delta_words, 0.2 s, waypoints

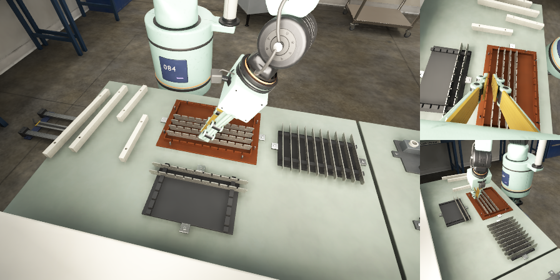R 5 491 406, -41 91 10, 21 -2 98, 13. Camera 581, 2 79 61, 100 -3 0

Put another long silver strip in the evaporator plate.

R left 11 down 1 near 51 tipnear 1
